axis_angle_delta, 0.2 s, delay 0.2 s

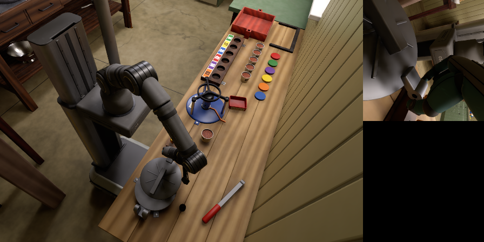R 392 -103 75, -2 47 -88, -100 -5 0, 22, tips 14 15 104, 13 63 105, 6 37 57. Base. Camera 562 -490 908, -21 54 -82, 90 44 6

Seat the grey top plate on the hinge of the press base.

position: 0.0 -0.7 0.2; rotation: 0.00 0.00 -1.00 2.5; gripper: 2.1; thumb: -0.1 0.1 0.0; index: 0.0 0.0 0.0; middle: -0.1 0.0 0.5
base: 0.0 0.0 0.0
